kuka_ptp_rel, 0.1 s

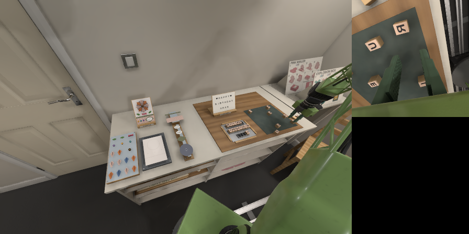R joints 12 46 89 0 45 -144, 927 -180 59, 0 0 -100, -74 -67 0, 33. Torso joints 565. Base. Camera 8 236 687, 59 36 -73, 52 -85 0

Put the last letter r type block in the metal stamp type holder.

PTP_REL {A1 0.46, A2 0.91, A3 -1.49, A4 0.39, A5 0.61, A6 -0.54}
